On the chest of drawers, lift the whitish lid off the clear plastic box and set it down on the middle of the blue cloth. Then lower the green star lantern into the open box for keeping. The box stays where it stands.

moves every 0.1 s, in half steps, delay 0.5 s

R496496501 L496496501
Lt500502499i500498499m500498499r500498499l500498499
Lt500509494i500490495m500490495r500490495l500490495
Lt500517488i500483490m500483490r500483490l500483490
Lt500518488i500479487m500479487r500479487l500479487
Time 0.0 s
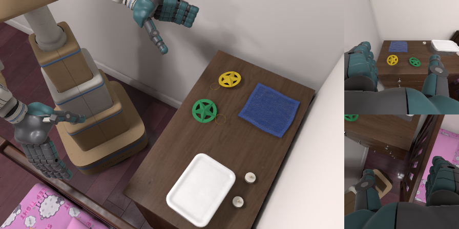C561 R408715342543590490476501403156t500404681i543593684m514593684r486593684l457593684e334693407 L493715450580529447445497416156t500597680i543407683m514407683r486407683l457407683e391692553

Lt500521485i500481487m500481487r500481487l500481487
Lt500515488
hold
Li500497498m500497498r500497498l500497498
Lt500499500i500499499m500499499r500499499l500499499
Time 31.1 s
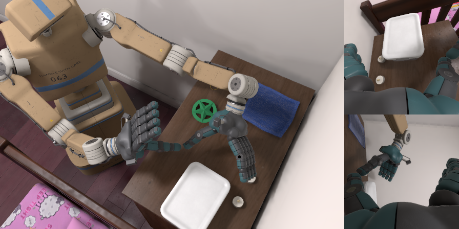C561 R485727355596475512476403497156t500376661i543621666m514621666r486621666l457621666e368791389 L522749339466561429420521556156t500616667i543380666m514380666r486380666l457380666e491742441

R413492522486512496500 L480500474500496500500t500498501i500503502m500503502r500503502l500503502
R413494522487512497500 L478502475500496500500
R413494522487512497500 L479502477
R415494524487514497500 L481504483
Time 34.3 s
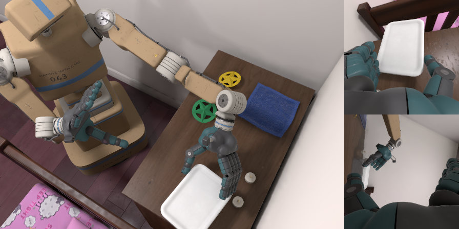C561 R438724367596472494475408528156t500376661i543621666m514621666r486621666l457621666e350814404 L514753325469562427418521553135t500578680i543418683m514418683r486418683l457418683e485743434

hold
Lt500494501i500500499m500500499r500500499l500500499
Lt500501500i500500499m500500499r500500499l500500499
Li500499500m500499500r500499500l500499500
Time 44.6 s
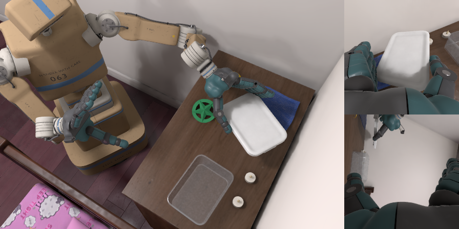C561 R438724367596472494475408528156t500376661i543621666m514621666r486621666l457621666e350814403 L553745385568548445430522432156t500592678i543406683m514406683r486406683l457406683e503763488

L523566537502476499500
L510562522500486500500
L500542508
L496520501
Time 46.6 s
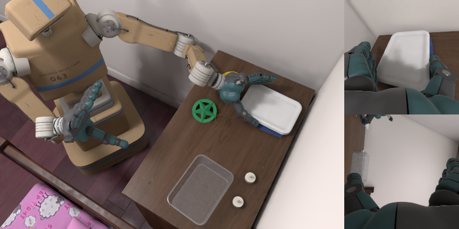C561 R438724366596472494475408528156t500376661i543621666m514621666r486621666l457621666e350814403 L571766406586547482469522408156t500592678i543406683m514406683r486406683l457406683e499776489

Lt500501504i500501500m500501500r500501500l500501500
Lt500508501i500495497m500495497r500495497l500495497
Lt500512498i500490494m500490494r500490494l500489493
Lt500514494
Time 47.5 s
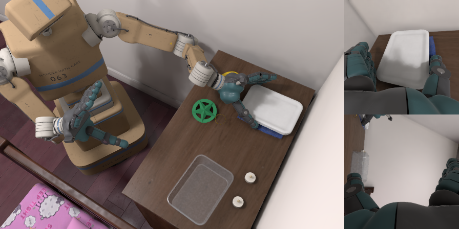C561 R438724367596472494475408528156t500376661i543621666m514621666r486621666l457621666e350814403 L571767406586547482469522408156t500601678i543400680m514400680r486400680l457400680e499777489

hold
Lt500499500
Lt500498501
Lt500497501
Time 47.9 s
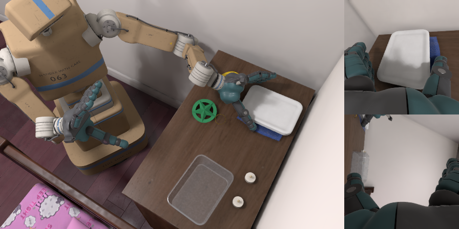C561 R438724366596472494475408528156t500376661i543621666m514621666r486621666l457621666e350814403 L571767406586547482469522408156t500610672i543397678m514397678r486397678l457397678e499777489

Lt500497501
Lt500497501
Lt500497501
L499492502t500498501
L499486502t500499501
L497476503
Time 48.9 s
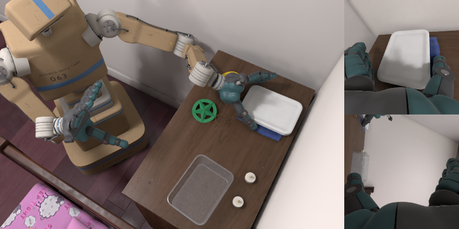C561 R438724366596472494475408528156t500376661i543621666m514621666r486621666l457621666e350814403 L571767406586547482469522408156t500606674i543397678m514397678r486397678l457397678e499777489

L491478507
hold
hold
hold
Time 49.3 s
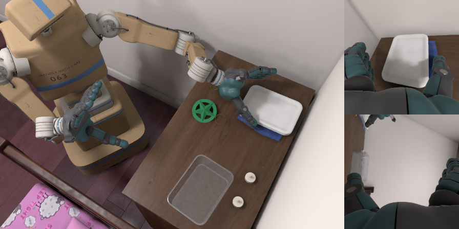C561 R438724367596472494475408528156t500376661i543621666m514621666r486621666l457621666e350814403 L570760407586547482469522408156t500606674i543397678m514397678r486397678l457397678e500773489

L488488493507510502500t500496503i500506504m500506504r500506504l500506504
L479480483514520506500t500490506i500512506m500512506r500512506l500512506
L469472478518528512500t500489505i500513505m500513505r500513505l500513505
L462474475520532513500t500487504i500512503m500512503r500512503l500512503
L458478476520536513500t500490502i500510501m500510501r500510501l500510501
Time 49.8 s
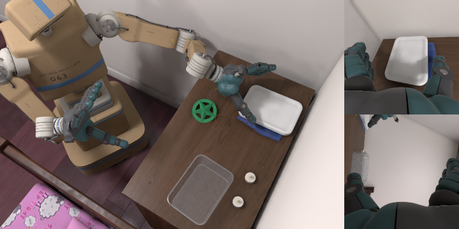C561 R438724366596472494475408528156t500376661i543621666m514621666r486621666l457621666e350814403 L569756408586547482469522408156t500606674i543397678m514397678r486397678l457397678e501770489

L457482479520536513500t500489501i500512500m500512500r500512500l500512500
L453488482521538515500t500488500i500512500m500512500r500512500l500512500
L450490483520538513500t500489500i500511500m500511500r500511500l500511500
L448494486518538514500t500489500i500504500m500504500r500504500l500504500
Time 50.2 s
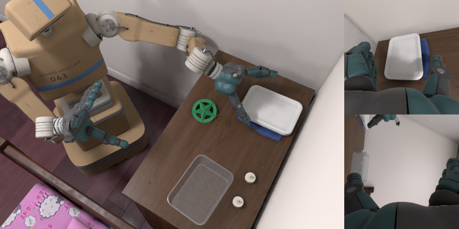C561 R438724366596472494475408528156t500376661i543621666m514621666r486621666l457621666e350814403 L564753404580554474453529417156t500598679i543408683m514408683r486408683l457408683e503766488

L445496489518538514500t500491500i500504500m500504500r500504500l500504500
L444498493516538512500t500496500i500504500m500504500r500504500l500504500
L442498493516538512500t500497500
L441500498514540513500i500501500m500501500r500501500l500501500
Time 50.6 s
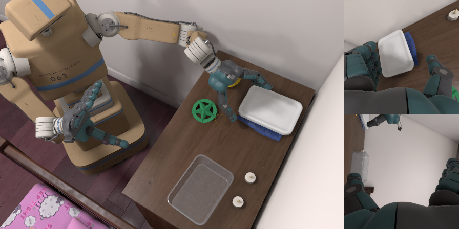C561 R438724367596472494475408528156t500376661i543621666m514621666r486621666l457621666e350814403 L553751398564567463427536442133t500583681i543424684m514424684r486424684l457424684e505758488

L439502498514540513500t500492500i500503500m500503500r500503500l500503500
L440502500512540513500t500501500i500500499m500500499r500500499l500500499
L438502501512540513500t500496500i500503500m500503500r500503500l500503500
L438504507512540513500t500501499i500499500m500499500r500499500l500499500
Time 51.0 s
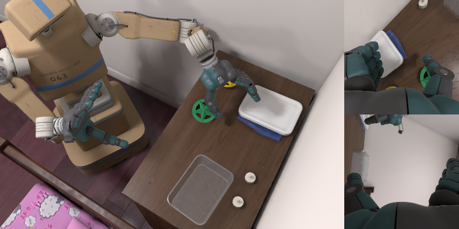C561 R438724367596472494475408528156t500376661i543621666m514621666r486621666l457621666e350814403 L541751396545578456411535470121t500576681i543429684m514429684r486429684l457429684e505754488

L440502509510538514500
L450500508508532512500i500499500m500499500r500499500l500499500
L460498507505524509500t500501500
L476498505502514506500
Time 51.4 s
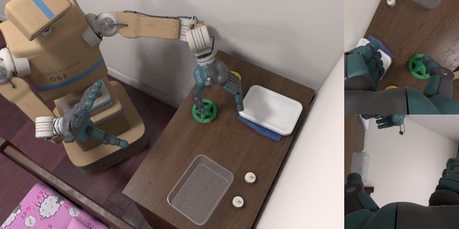C561 R438724366596472494475408528156t500376661i543621666m514621666r486621666l457621666e350814403 L530752396527584454404529497117t500573681i543430683m514430683r486430683l457430683e506751488

hold
hold
hold
hold
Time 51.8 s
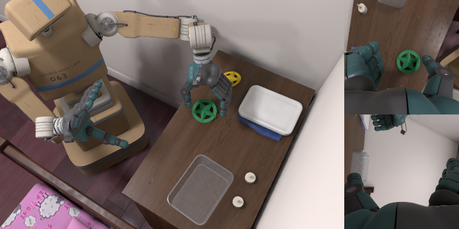C561 R438724366596472494475408528156t500376661i543621666m514621666r486621666l457621666e350814403 L517754397506589455406520526118t500573680i543430683m514430683r486430683l457430683e506750488

L496518501504500499500
L496542501508500498500
L496556501508500498500
L495554504508500498500
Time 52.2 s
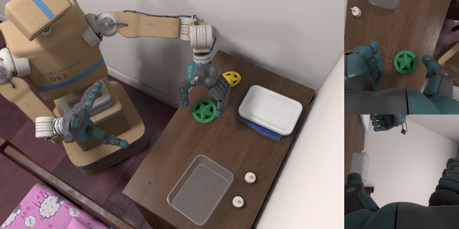C561 R438724366596472494475408528156t500376661i543621666m514621666r486621666l457621666e350814403 L516754397504589455406519528118t500574680i543430683m514430683r486430683l457430683e506750488

L495542504
L496530501
L499514502
L499510502
hold
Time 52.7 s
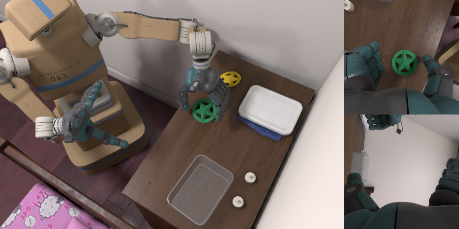C561 R438724366596472494475408528156t500376661i543621666m514621666r486621666l457621666e350814403 L516762397505591459406518529118t500574680i543430683m514430683r486430683l457430683e505755488

hold
L499500504501506496500t500497500i500503500m500503500r500503500l500503500
L498494507501512498500t500495500i500505500m500505500r500505500l500505500
L498494509502518499500i500505500m500505500r500505500l500505500
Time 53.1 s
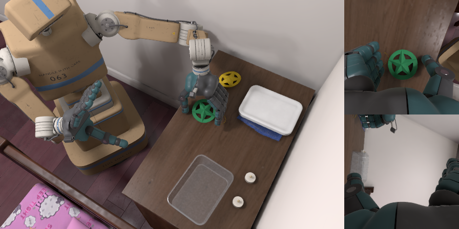C561 R438724367596472494475408529156t500376661i543621666m514621666r486621666l457621666e350814403 L516768398504592461406517529117t500573680i543430683m514430683r486430683l457430683e505758488

L497496511502520501500t500495500i500505500m500505500r500505500l500505500
L496498507502514501500t500498500i500501500m500501500r500501500l500501500
L497496503t500496500i500502500m500502500r500502500l500502500
L498496501499502498500t500499500i500501500m500501500r500501500l500501500
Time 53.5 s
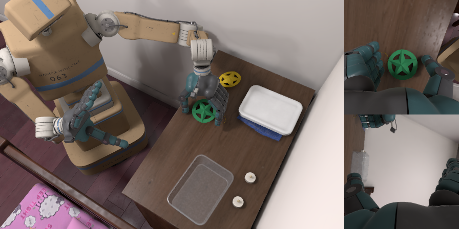C561 R438724366596472494475408528156t500376661i543621666m514621666r486621666l457621666e350814403 L516768398502592462406515531117t500573680i543430683m514430683r486430683l457430683e505758488

Lt500497500i500502500m500502500r500502500l500502500
Lt500498500
Lt500496500
Lt500495500i500505500m500505500r500505500l500505500
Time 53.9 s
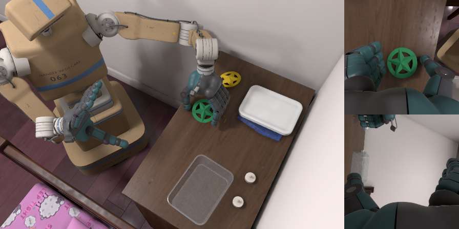C561 R438724367596472494475408528156t500376661i543621666m514621666r486621666l457621666e350814403 L516769399496593464410513542107t500568680i543435683m514435683r486435683l457435683e505757488

Lt500490500i500511500m500511500r500511500l500511500
Lt500498500i500501500m500501500r500501500l500501500
Lt500496500i500501500m500501500r500501500l500501500
Lt500496500i500504500m500504500r500504500l500504500
Lt500495500
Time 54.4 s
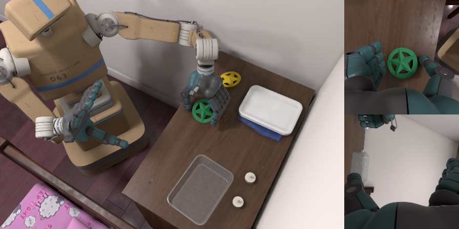C561 R438724366596472494475408528156t500376661i543621666m514621666r486621666l457621666e350814403 L516769399497593464411514543102t500565680i543437683m514437683r486437683l457437683e505757488

Lt500495500i500505500m500505500r500505500l500505500
Lt500498500i500500501m500500501r500500501l500500501
Lt500497500
hold
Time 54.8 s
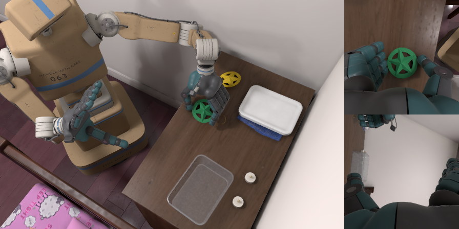C561 R438724366596472494475408528156t500376661i543621666m514621666r486621666l457621666e350814403 L516769399497593464411514543093t500560680i543442683m514442683r486442683l457442683e505757488

Lt500497500i500502499m500502499r500502499l500502499
Ll500503499
hold
Lt500497500i500502500m500502500r500502500l500502500
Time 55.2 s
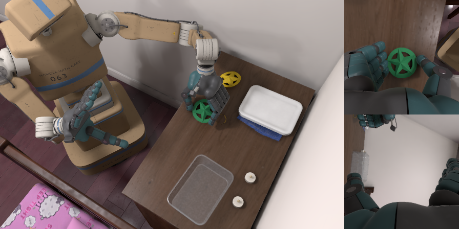C561 R438724366596472494475408528156t500376661i543621666m514621666r486621666l457621666e350814403 L516769399497593464411514543085t500557680i543446684m514446684r486446684l457446684e505757488

Lt500497500
L499496502l500502500
Lt500497500
Li500502500m500502500r500502500l500502500
